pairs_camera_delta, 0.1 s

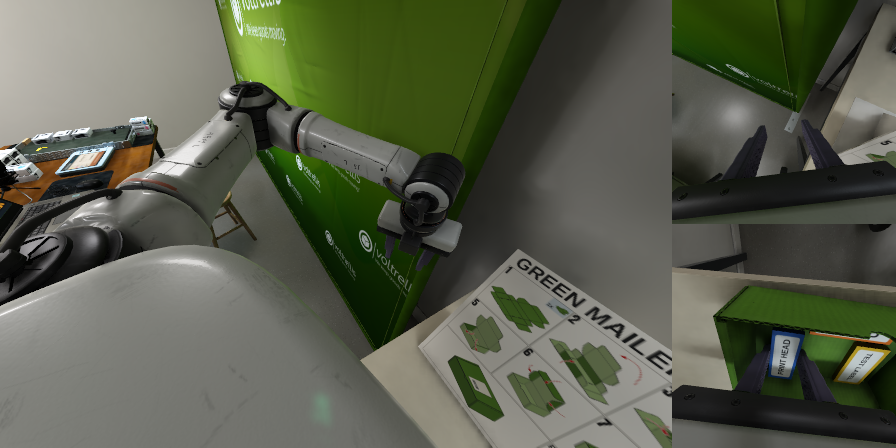R 529 740 -16, 38 56 73, -41 -61 68, 44. L 157 78 514, 11 51 85, 88 35 -32, 60. Base. Head 48 42. Camera 1364, 0 -74 -67

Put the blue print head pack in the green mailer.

R: position x=+0 y=+4 z=+3 rotation rx=+0.0 ry=+0.1 rz=+0.0 grip=-11 | L: position x=+0 y=+0 z=+0 | base forward=+0 left=+0 turn_left=+0.0
